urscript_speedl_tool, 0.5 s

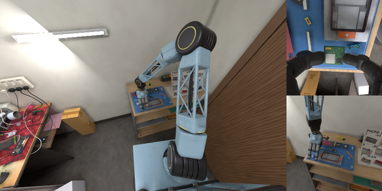R -18 784 611, 0 100 1, 27 1 -96, 33, tips 0 -29 158, 30 111 167, 0 27 160, -30 111 167. Camera 851, 0 75 66, 100 0 0

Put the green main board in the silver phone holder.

speedl(in_tool([0.123, 0.045, 0.013, 0.00, 0.00, 0.00]), a=5)
rq_move(225)
set_thumb([0.000, 0.000, 0.000])
set_index([0.000, 0.000, 0.000])
set_middle([0.000, 0.000, 0.000])
set_ring([0.000, 0.002, -0.002])
